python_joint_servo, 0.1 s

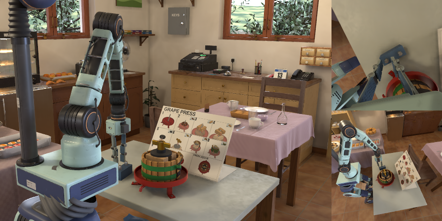R joints -11 26 15 129 -15 27 -49, 365 149 94, 0 0 -100, 100 -6 0, 30. Torso joints 328. Base. Camera -727 -914 674, 78 58 -23, 60 -80 1
arm.servo_j([-0.186, 0.453, 0.266, 2.254, -0.268, 0.463, -0.847])
arm.gripper.move(0.030)
torso.move(0.328)
base.move(0.000, 0.000, 0.000)

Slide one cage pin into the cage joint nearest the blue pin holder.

arm.servo_j([-0.195, 0.479, 0.254, 2.265, -0.281, 0.420, -0.835])
